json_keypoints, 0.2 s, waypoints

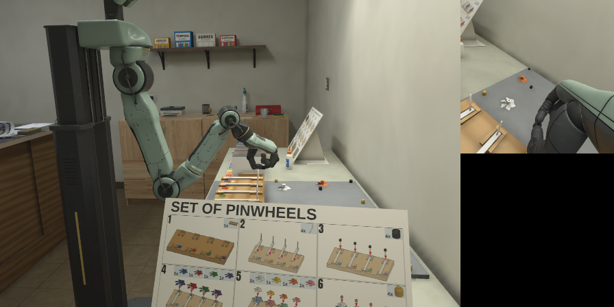R 535 71 125, 3 20 -98, 99 13 6, 1, tips 22 41 128, 25 68 130, 8 54 76, -14 51 68. Base. Camera 476 -1281 498, -5 97 -22, 100 5 -2
{"arm": {"points": [531.0, 46.1, 242.8, 524.4, 69.3, 124.8, 545.0, 72.0, 126.0], "thumb": [21.7, 40.7, 127.7], "index": [24.5, 67.8, 130.2], "middle": [7.9, 53.5, 76.4], "ring": [-13.6, 50.7, 67.5]}, "base": [0.0, 0.0, 0.000]}

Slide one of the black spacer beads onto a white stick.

{"arm": {"points": [526.3, 99.7, 243.5, 520.2, 123.8, 125.7, 540.0, 126.5, 126.9], "thumb": [23.0, 48.2, 124.7], "index": [25.5, 60.9, 126.9], "middle": [8.0, 53.6, 76.3]}, "base": [0.2, 0.0, 0.000]}
